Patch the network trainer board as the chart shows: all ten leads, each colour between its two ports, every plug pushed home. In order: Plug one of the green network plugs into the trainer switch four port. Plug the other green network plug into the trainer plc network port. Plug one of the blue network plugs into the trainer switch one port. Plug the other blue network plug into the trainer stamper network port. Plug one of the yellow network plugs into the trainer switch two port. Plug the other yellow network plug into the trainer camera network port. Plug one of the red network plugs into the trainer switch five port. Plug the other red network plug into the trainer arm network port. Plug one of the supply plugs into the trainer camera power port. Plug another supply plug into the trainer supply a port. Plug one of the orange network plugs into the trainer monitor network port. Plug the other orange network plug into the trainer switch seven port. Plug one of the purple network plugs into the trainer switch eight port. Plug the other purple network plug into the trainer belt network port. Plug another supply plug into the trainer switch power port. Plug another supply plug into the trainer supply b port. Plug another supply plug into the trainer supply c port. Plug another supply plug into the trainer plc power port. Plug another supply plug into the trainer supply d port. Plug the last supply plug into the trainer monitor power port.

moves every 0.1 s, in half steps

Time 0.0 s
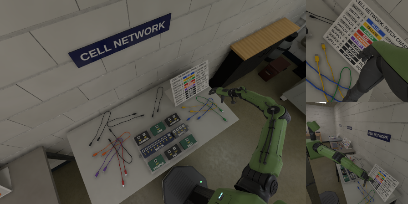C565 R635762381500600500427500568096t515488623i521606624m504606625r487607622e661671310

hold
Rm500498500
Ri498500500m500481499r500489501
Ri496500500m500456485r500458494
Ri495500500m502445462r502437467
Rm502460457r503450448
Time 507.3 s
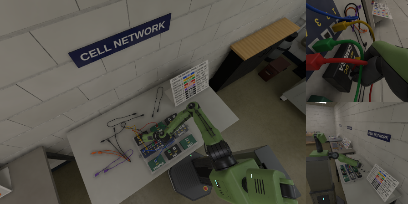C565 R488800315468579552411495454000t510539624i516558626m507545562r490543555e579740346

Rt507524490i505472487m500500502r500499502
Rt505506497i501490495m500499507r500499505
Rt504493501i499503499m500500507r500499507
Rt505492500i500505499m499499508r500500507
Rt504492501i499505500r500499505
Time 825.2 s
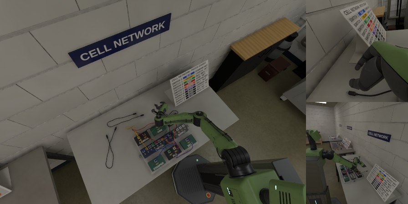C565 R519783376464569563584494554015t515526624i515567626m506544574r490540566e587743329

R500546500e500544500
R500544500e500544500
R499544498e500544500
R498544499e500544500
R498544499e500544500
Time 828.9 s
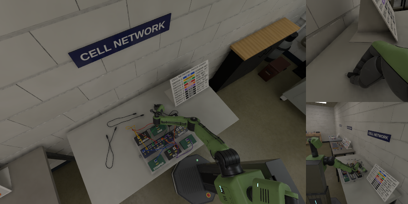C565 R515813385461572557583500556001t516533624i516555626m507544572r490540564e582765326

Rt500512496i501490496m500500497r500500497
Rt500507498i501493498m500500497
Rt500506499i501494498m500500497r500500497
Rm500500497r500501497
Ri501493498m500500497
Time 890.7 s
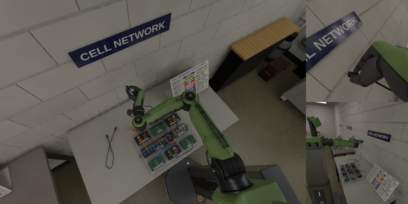C565 R470679354432524569569488572001t516534625i516557626m507544564r490543556e551672331

R499500502
R491500513500498500500
R484498525
R481496532500498500500
R481498532500498500500
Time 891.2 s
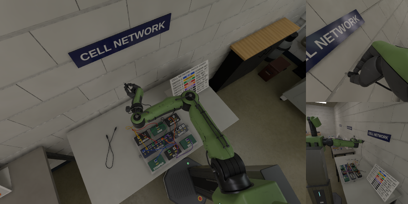C565 R467679359431524568568488573001t516534625i516557626m507544564r490543556e551672331

R483498531500498500500
R485496531500498502500
R485496531499496502500
R483496531
R485498532500496500500
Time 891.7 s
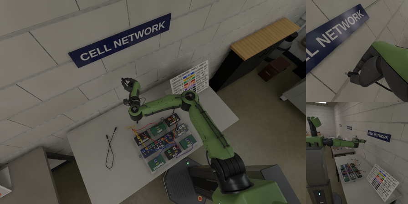C565 R463679368429524566566489574001t516534625i516557626m507544564r490543556e551672331

R485498532500496500500
R485496531500496500500
R487496530500496500500
R489498532500496500500
R489498530498496500500
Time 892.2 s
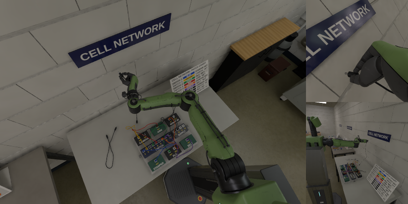C565 R459678377427524563563489577001t516534625i516557626m507544564r490543556e550672331

R494498516
R497498505
hold
hold
R501500498
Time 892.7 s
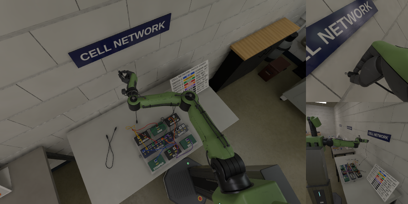C565 R458678379426525562562490578001t516534625i516557626m507544564r490543556e550672331

hold
hold
B493500500
B481500500
B467500501
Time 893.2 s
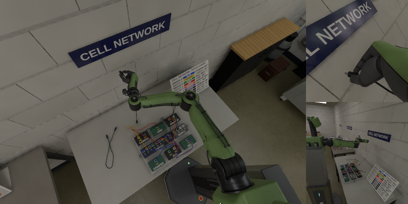C565 R460679380426525563562489578001t516534625i516557626m507544564r490543556e554672332

R515494502500500502500 B455500501
B446500501
B442500500
B441500500
B444500500
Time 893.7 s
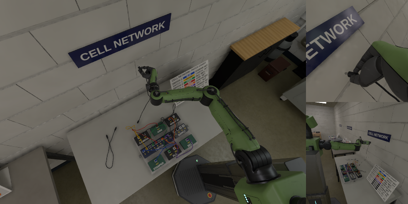C565 R490678388426524563562490577001t516534625i516557626m507544564r490543556e582672339

B450500500
B460500500
B473500500
B487500500
hold
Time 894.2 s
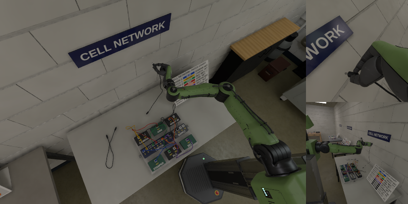C565 R509677393426524563562490578001t516534625i516557626m507544564r490543556e600672344

hold
hold
R504498501
hold
hold
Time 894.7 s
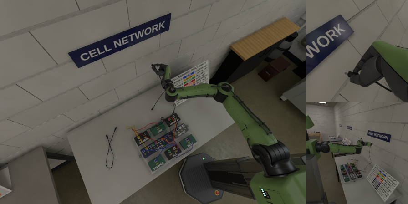C565 R508678392426524563562490578001t516534625i516557626m507544564r490543556e600672344

hold
hold
hold
hold
hold
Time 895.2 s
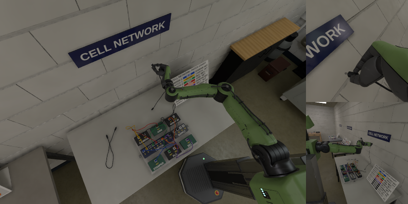C565 R508678392426524563562490578001t516534625i516557626m507544564r490543556e600672344

hold
hold
hold
hold
hold
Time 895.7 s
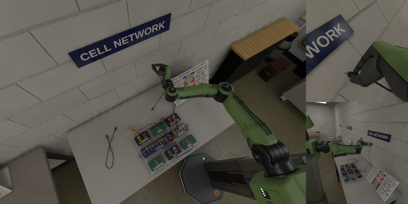C565 R508678392426524563562490578001t516534625i516557626m507544564r490543556e600672344

hold
hold
hold
hold
R500498498501498498500
R494496500507494488500
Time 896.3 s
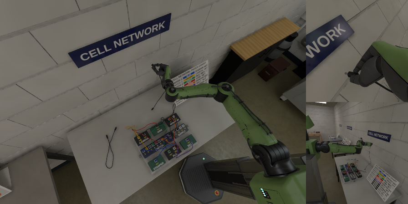C565 R507678392426525562561488578001t516534625i516557626m507544564r490543556e600672344

R485492500513488476500
R481492497513486470500
R480494495515484469500
R478498495515482469500
R476500496515482469500
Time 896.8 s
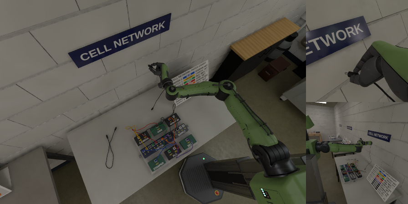C565 R502677391426538556542462582001t516534625i516557626m507544564r490543556e600668344

R474502496515480471500
R474504496515480471500
R473506499513478472500
R471508501514478474500
R472510503514476476500t500509497i502490497
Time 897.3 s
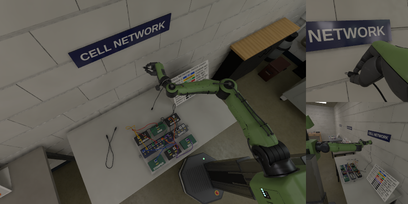C565 R495679391427550547513443581001t516534625i516557626m507544564r490543556e600664345

R472512505514474476500t500511496i502488496m500501499
R473510509513472476500t500509497i502490497
R475508508512474481500t500511497i502489496
R485506506505482488500t500513496i502487495
R494500501503492495500t500515495i502485494
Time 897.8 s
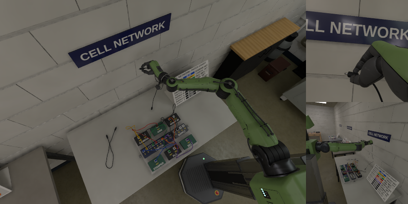C565 R489682393428558537487435575002t516534625i516556626m507545563r490543556e600663345

R498502499501496498500t500513495i501488495
R496498501503494497500t500509497i501492497
R492500502503488495500
R489502505504484493500e502510500
R487504507506476490500e498504500
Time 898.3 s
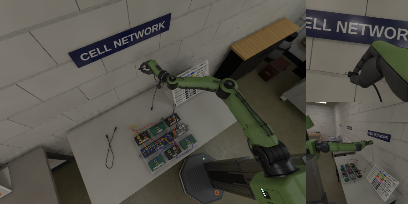C565 R487683393427561531476434571002t516534624i516556626m507545563r490543556e600663345

R488502509506472490500e496490501
R493500506505480495500t501510497i502491497
R498500500501492498500t501509498
R500498498500496498500m500499501
R498498499501492498500
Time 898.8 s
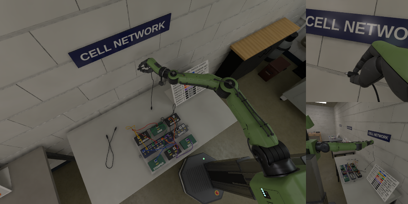C565 R486683394426563523463433565002t516534625i517556626m507545563r490543556e600661345

R498500500503488497500
R499500502503486497500
R500498502501490498500
hold
R500498498
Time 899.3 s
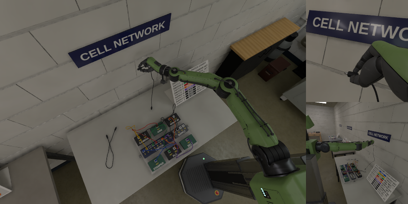C565 R485683394426564518457433560002t516534625i517556626m507544564r490543556e600662345

hold
hold
hold
hold
hold
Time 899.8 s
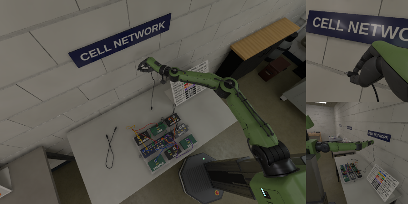C565 R485683394426564518457433560002t516534625i517556626m507544564r490543556e600662345

hold
hold
hold
hold
hold
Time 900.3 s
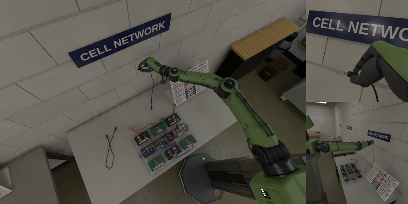C565 R485683394426564518457433560002t516534625i517556626m507544564r490543556e600662345

hold
hold
hold
hold
hold
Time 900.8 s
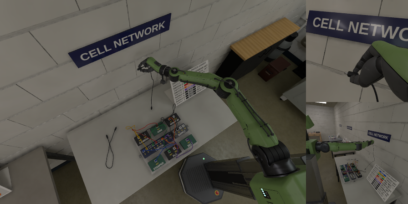C565 R485683394426564518457433560002t516534625i517556626m507544564r490543556e600662345

hold
hold
hold
hold
hold
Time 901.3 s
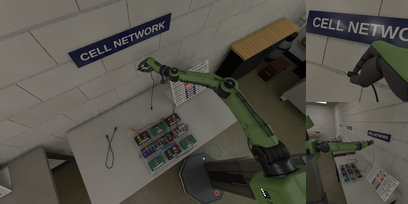C565 R485683394426564518457433560002t516534625i517556626m507544564r490543556e600662345

Rt502509497i501492497
hold
hold
hold
hold
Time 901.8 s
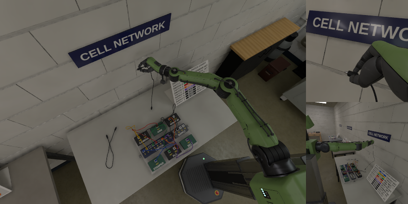C565 R485683394426564518457433560001t518534624i517557626m507544564r490543556e600662345

hold
hold
hold
hold
hold
hold
